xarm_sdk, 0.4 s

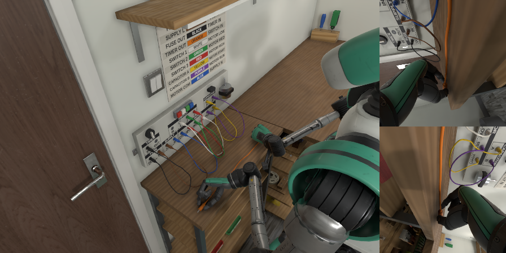R 419 -270 9, 11 -83 -55, 99 8 8, 7, tips 12 31 124, 15 63 125, 6 44 74, -10 41 66, -21 40 59. L 409 205 9, 1 83 -56, -100 -4 -9, 6, tips 12 -32 124, 15 -63 125, 6 -44 74, -10 -40 66, -21 -39 60. Base. Camera 26 596 831, 56 -54 -63, -74 -66 -9
right.set_servo_cartesian([419.0, -270.3, 9.1, 171.8, 56.4, 87.7])
right.set_gripper_position(65)
right.move_thumb(11.7, 31.2, 124.0)
right.move_index(15.1, 63.4, 125.4)
right.move_middle(6.2, 43.7, 74.4)
right.move_ring(-9.8, 40.7, 66.3)
right.move_little(-21.5, 39.5, 59.3)
left.set_servo_cartesian([409.2, 204.7, 9.3, -170.9, 55.7, -79.9])
left.set_gripper_position(57)
left.move_thumb(11.5, -31.9, 124.1)
left.move_index(15.2, -63.1, 125.2)
left.move_middle(6.4, -43.7, 74.4)
left.move_ring(-10.2, -40.1, 66.1)
left.move_little(-21.3, -39.2, 59.6)
base.move(0.0, 0.0, 0.0)

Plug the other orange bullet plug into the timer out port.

right.set_servo_cartesian([419.0, -270.9, 5.6, 172.3, 56.2, 88.2])
right.set_gripper_position(0)
right.move_thumb(15.2, 38.1, 124.0)
right.move_index(16.1, 55.7, 125.4)
right.move_middle(6.2, 43.5, 73.7)
right.move_ring(-9.8, 40.7, 65.9)
right.move_little(-21.3, 39.5, 59.0)
left.set_servo_cartesian([409.6, 205.5, 7.1, -171.0, 55.5, -80.0])
left.set_gripper_position(0)
left.move_thumb(15.2, -37.5, 124.2)
left.move_index(15.4, -56.9, 125.5)
left.move_middle(6.2, -43.5, 73.7)
left.move_ring(-10.0, -40.4, 65.9)
left.move_little(-21.4, -39.6, 59.2)
